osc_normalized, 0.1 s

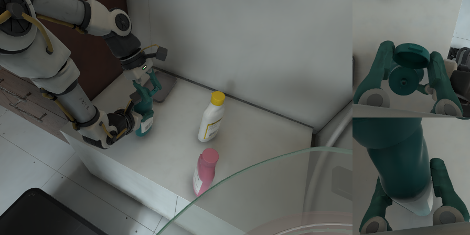R 552 -115 127, 88 1 -47, 1 -100 -1, 43. L 562 -152 225, 0 -48 -88, -100 3 -2, 40. Camera 215 -397 639, 56 26 -78, 47 -88 4

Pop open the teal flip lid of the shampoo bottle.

[0.000, 0.000, 0.000, 0.000, 0.000, 0.000, 0.08, 0.000, -0.002, -0.007, 0.002, 0.000, -0.006, 0.18]
